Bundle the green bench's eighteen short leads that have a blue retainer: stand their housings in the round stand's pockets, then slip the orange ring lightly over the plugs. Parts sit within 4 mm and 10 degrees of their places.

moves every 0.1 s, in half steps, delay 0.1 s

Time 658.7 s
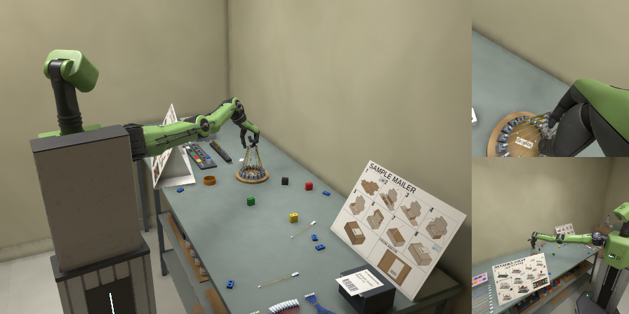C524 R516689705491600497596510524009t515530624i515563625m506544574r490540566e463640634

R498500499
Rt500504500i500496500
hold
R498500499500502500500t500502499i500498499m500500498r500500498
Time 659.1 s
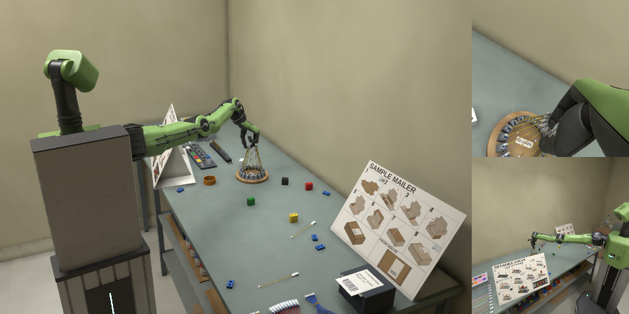C524 R516689705490600497596510524004t515533624i516560625m506544574r490540566e463640634

Ri500497499m500500497
R498500501500500500500m500500497r500500497
R500500500t500502500i500498500r500501498
Rm500500499
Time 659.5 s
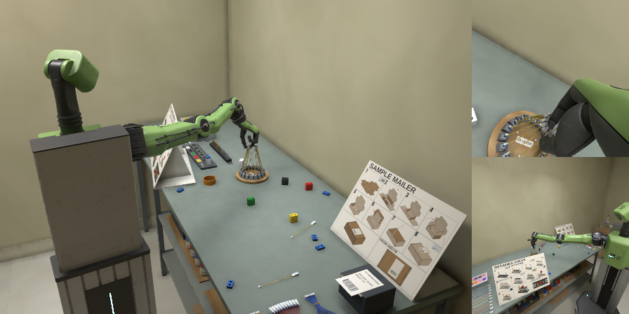C524 R516689705490600497597510524003t515533624i516559625m506544572r490540564e463640634

Ri500499500m500500499
hold
Rt500501500i500499500
Rt500499500i500501500m500500501
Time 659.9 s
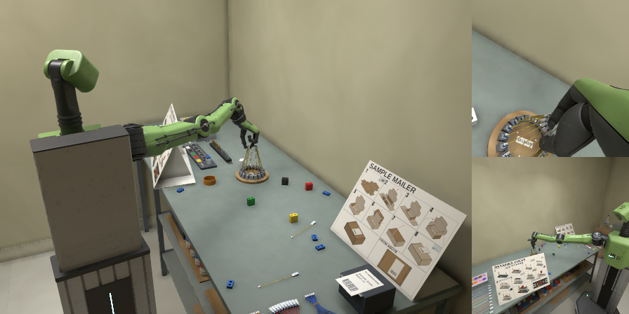C524 R516689705490599497597510524003t515534624i516559625m506544571r490541563e463640634

Rt500497500i500502500
Ri500503500
hold
Ri499503500m500500501r500499502
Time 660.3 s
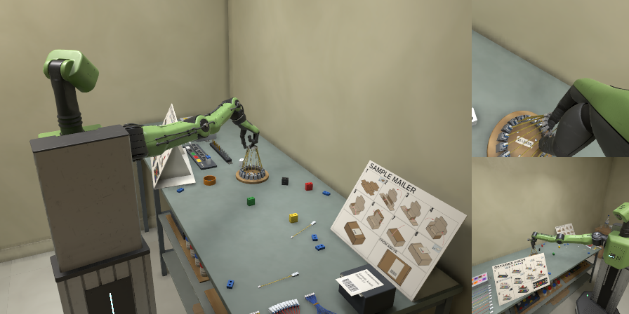C524 R516689705490599497597510524005t515532624i516560625m506544572r490541563e463640634

hold
Rt500499500m500500502r500499503
R500494500i500501500r500500502
R500488500
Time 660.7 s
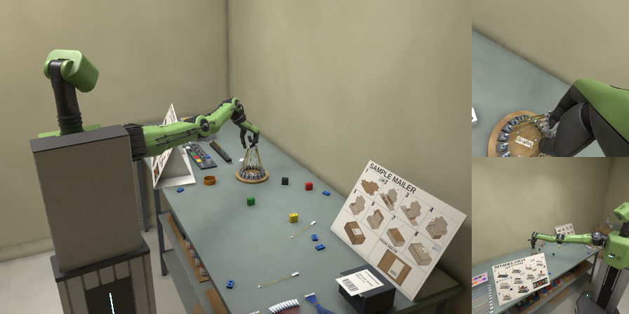C524 R516689705490599497597510524008t515531624i515563625m506544573r490540564e463640634

R500486500501500502500
R499484498
R499476498
R502472493501504502500
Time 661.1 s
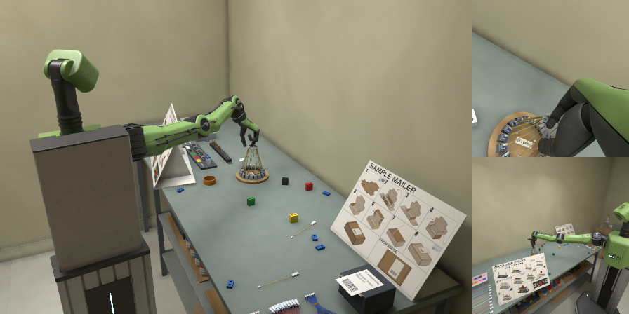C524 R516687705490599498597511524009t515530624i515563625m506544574r490540566e463639633

R509484476499520504500
R520500456497538505500
R527508444495548504500
R526510440494552502500
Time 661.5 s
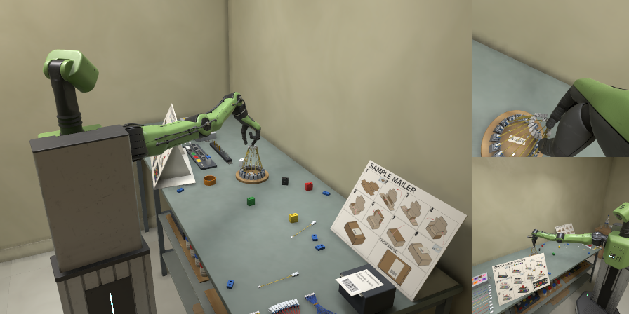C524 R517683702487599498598513514009t515530624i515563625m506544574r490540566e465639632

R524510441496552499500
R522506443495550497500
R516502451495542497500
R511500461497532497500
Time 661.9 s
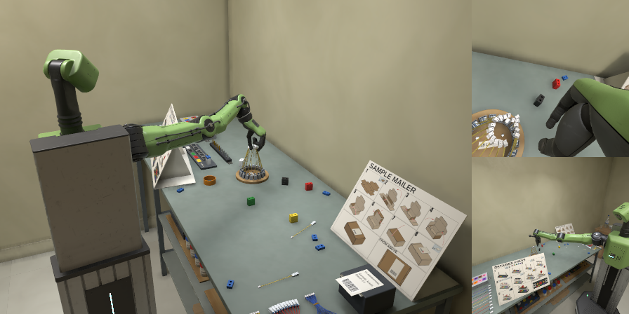C524 R523685688487599501595513472009t515530624i515563625m506544574r490540566e469640630

R506500479498518499500
R501500491
R499500498
hold
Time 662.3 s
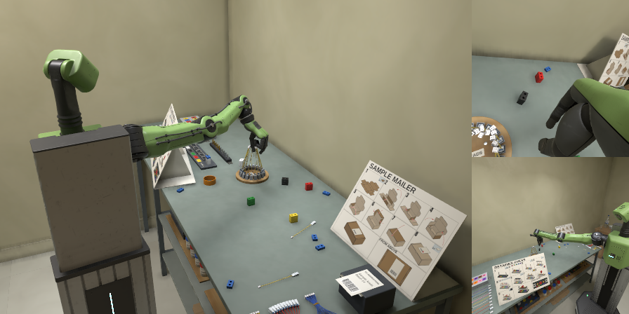C524 R525685683488599501590511458009t515530624i515563625m506544574r490540566e470640629

R501500504501498498500
R503496518505496490500
R505494536513492481500
R502490556520488475500
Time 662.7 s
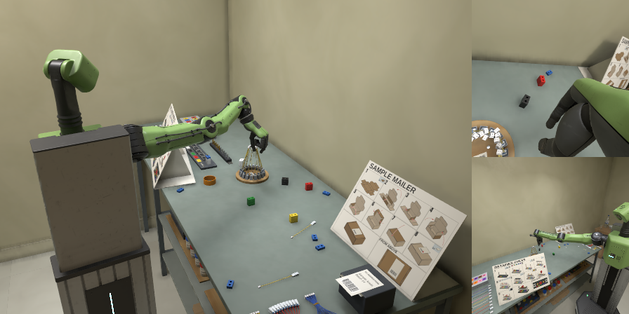C524 R526685686493600504591508460009t515530624i515563625m506544574r490540566e470641629

R500486567524484470500
R492486569526482469500
R486492563526484475500
R486508544518488484500
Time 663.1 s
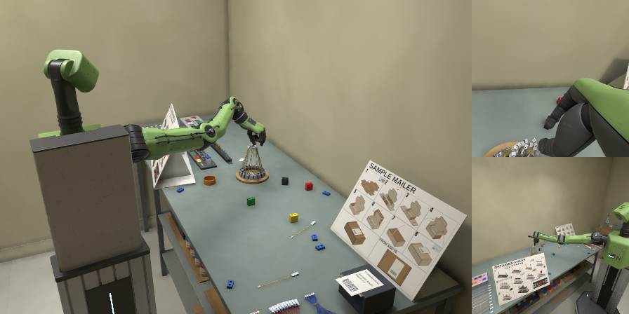C524 R526683700512597522596494471009t515530624i515563625m506544574r490540566e469647627

R491522524508492491500
R497526509
R499520502
R500518500500500500500
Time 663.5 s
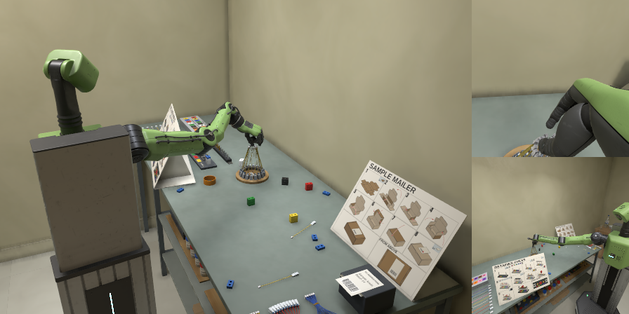C524 R525687705516595528596491475009t515530624i515563625m506544574r490540566e469651627

R500516500
R500510500
hold
hold
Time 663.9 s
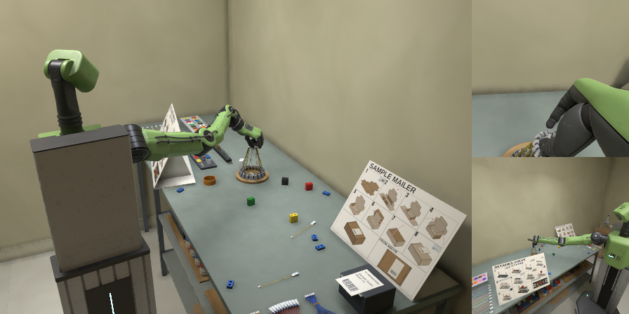C524 R525689705516595528597491476009t515530624i515563625m506544574r490540566e468652627

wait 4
R500496500
hold
hold
hold
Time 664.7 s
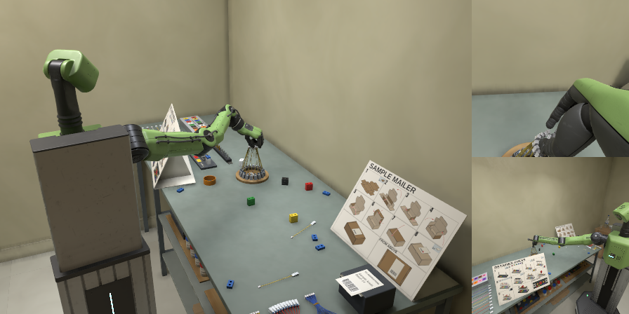C524 R525689705516595528597491475009t515530624i515563625m506544574r490540566e468652627

Rt500505500i500496500
R502502499
Rt500501500i500499500
R502500499t500502499i500497499m500499499r500500499
R502500499t500501500i500499500m500499500r500500501
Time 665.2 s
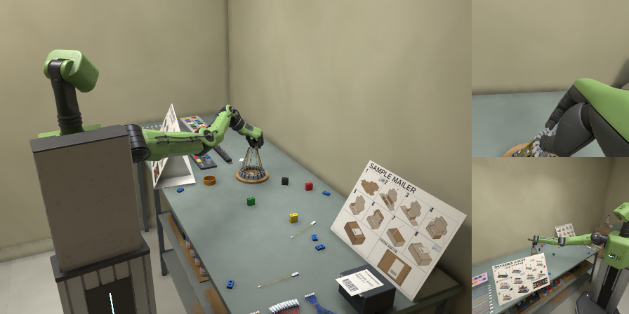C524 R525689705516595528597491475003t515534624i516560626m506544574r490540566e468652627

R502500499499500498500t500503499i500497499m500499499r500500499
Rm500500499r500500498
Rt500501500m500500498
Rm500500498r500500498
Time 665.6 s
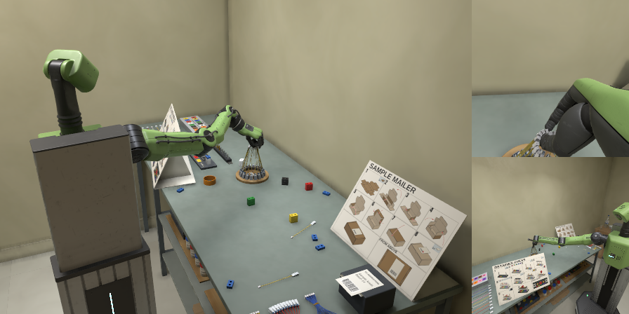C524 R525689705517595528597490476000t515535624i516558625m506543573r490540566e469652626

Rm500500498
hold
Rt500499500i500502501m499500500
Rt500496500i499505501m500500502r500500502
Rt500494501i499506501r500500503
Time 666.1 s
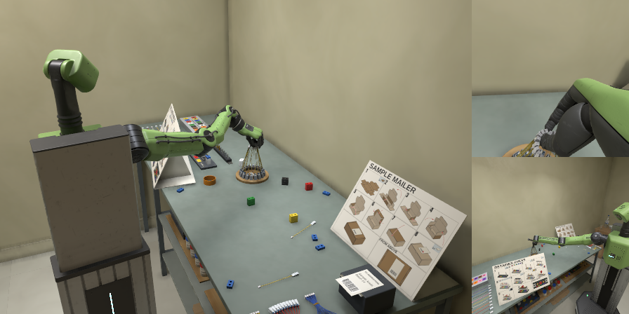C524 R525689705517595528597490476000t515536624i516557624m506544571r490540563e469652626

Rm500500502
Rm500500502
R498498501t500499500
R498494501i500501500
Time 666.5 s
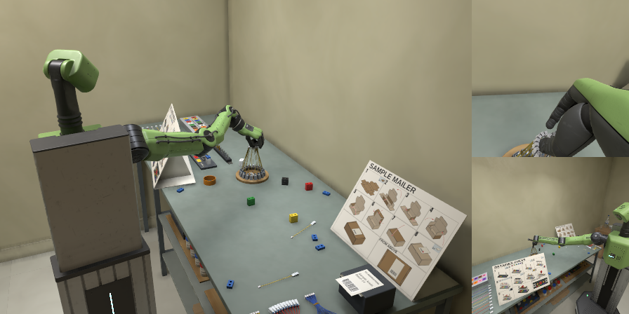C524 R525689705517595528596490476008t515530625i515563625m506544574r490540566e469652626

R500488500
R500486500
R499484498
R499476498501502502500
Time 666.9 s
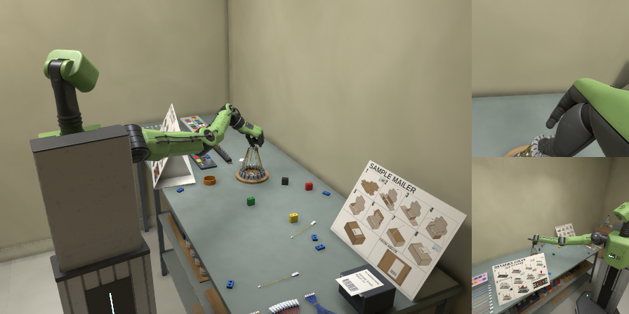C524 R525687705517595528596490476009t515530625i515563625m506544575r490540566e469652626

R502470493499504502500
R508480470489510512500
R513494448479514521500
R511506432473518527500
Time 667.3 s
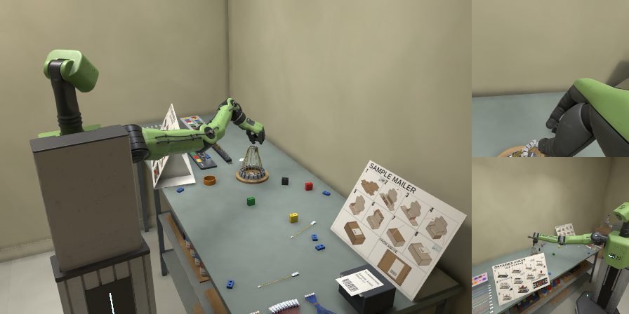C524 R526683700512597522596495471009t515530625i515563625m506544575r490540566e469649627

R503512426472518532500
R495512435476514530500
R491508450480510525500
R493504471490506514500
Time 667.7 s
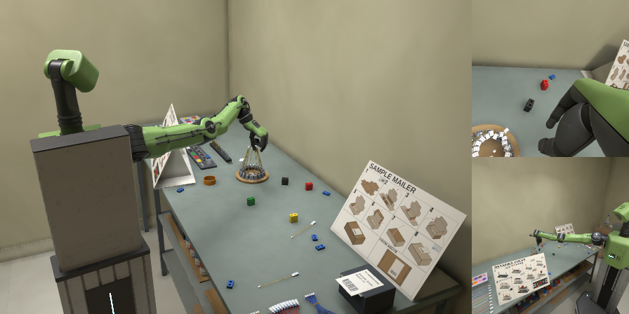C524 R526685686492600504591509460009t515530625i515563625m506544575r490540566e470642628

hold
hold
hold
R502496514506498492500t500497500i500503500
R505492530511496482500
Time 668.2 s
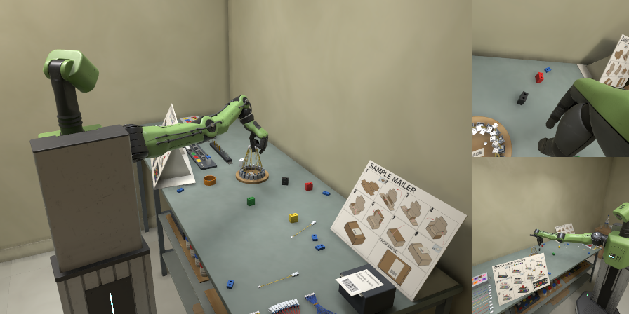C524 R525685683489599501590511458009t515530625i515563625m506544575r490540566e470640629

R504488547518492471500
R501488558524490468500
R493490561524488470500
R487494554523488474500
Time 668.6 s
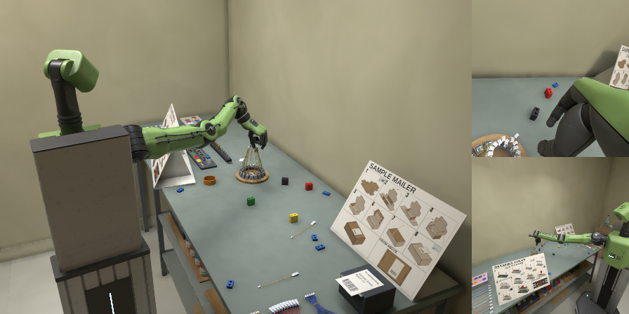C524 R527683693506599513593499464013t515527625i515566625m506544575r490540566e470645628

R488508537516492483500
R493524519508496491500
R498526507501498498500
R499520502
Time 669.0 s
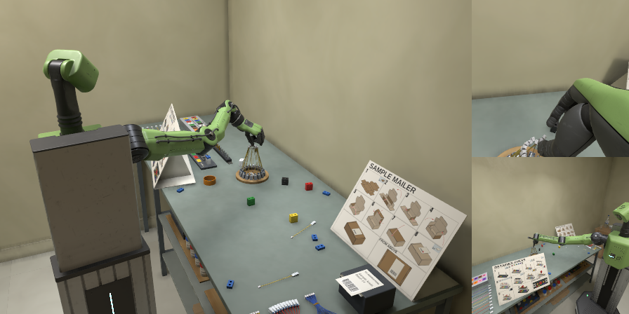C524 R525684701518595525595491469013t515527625i515566625m506544575r490540566e470651626

R500516500
R499514498
R500508500
hold
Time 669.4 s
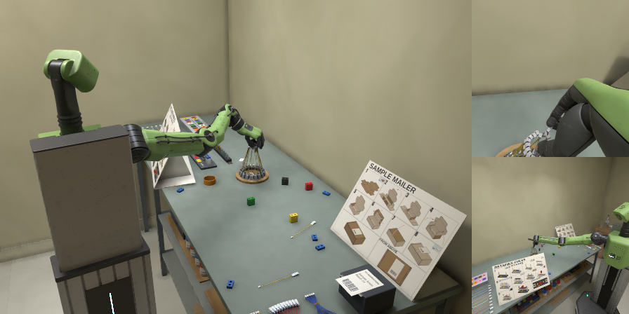C524 R525689701518595525595490469013t515527625i515566625m506544575r490540566e469652626

hold
hold
R498500499t500506500i500495500
hold
R498500501t500506500i500495500
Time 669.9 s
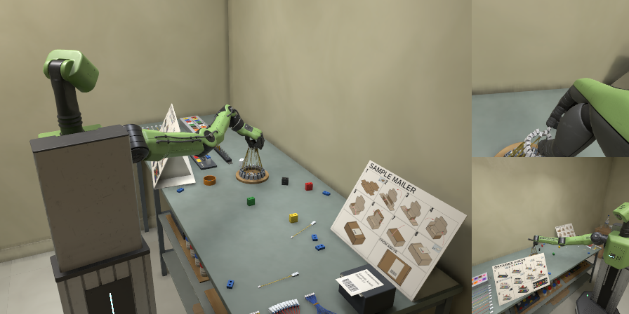C524 R525689701518595525595490469012t515528625i515565625m506544575r490540566e469652626

R498500501t500503499
R496500501t500503499i500497499m500500498r500500498
Rm500500499r500500499
Rm500500498r500500499
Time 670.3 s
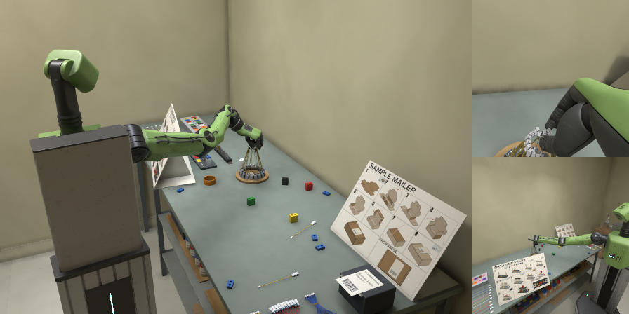C524 R525689701518595525595490469003t515534624i516560625m506544574r490540566e469653626

Rt500501500i500499500m500500498r500500499
R500500500r500500498
Rm500500498
hold
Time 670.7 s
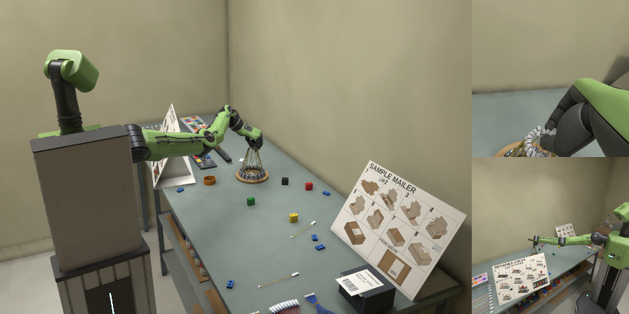C524 R524689702518595525595490469001t515535624i516558625m507544572r490540564e469653626

Rm500500502r500500502
Rt500501500m500500502r500500502
Rt500499500i500501500
Rt500496500i500504500m500500501r500500501
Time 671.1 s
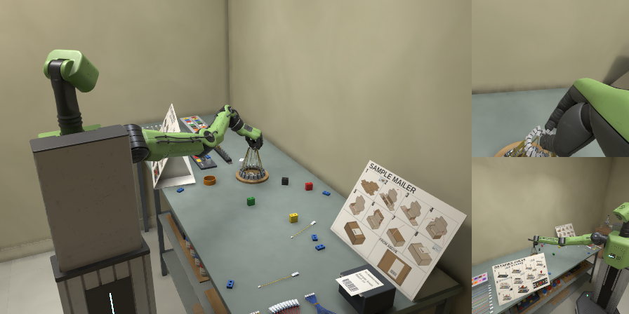C524 R524690702518595525595490469000t515536624i516558625m507544573r490540565e469653626

Rt500494501i499505501m500500501r500500501
Ri499505501
hold
R500498500t500499500
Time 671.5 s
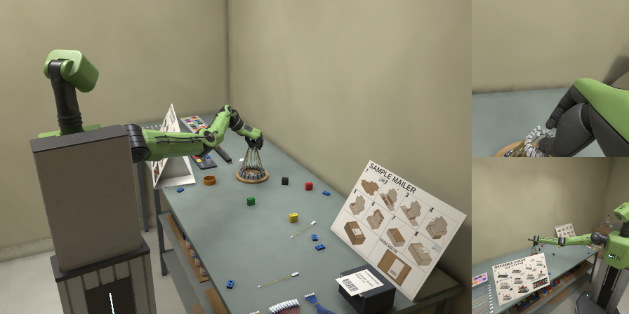C524 R524690702518595525595490469007t515531624i515562626m507544574r490540566e469653626

R500494500
R500488500
R500486500
R500484500
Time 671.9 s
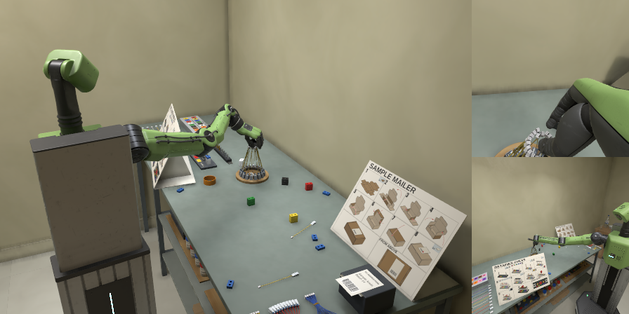C524 R524688702518595525595490469009t515530624i515563626m507544574r490540566e469652626

R499478498
R501472496499502502500
R508480477491506511500
R516492455483512520500
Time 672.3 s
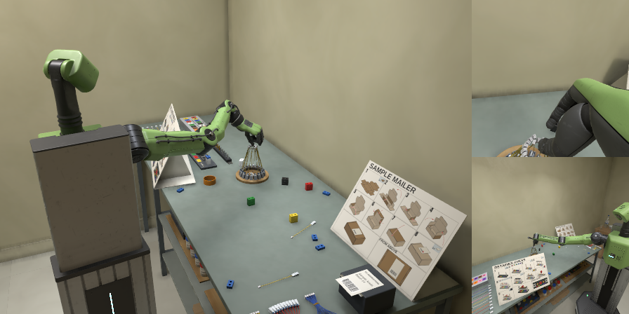C524 R525683701517596524595491469009t515530624i515563626m507544574r490540566e470651626

R514504442475514528500
R505510436474512533500
R497512442478508532500
R494510454483506526500
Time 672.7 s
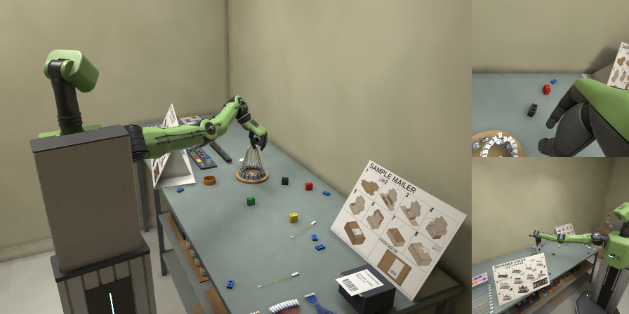C524 R526685688497600507592505460009t515530624i515563626m507544574r490540566e470644628

R494504475490504514500
R497500490
hold
hold
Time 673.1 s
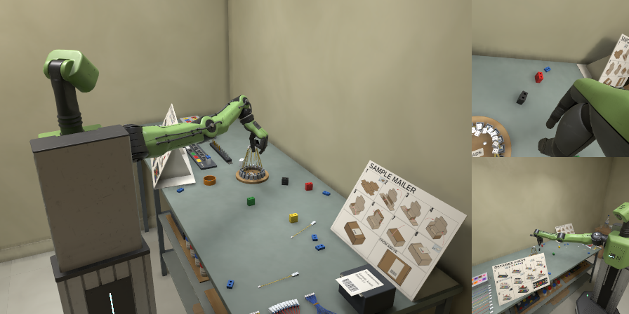C524 R525686683488599501590511458009t515530624i515563626m507544574r490540566e470640629

R501498518506494492500t500499500i500501500
R506494540514488483500
R504490560520482475500
R501486571523478472500
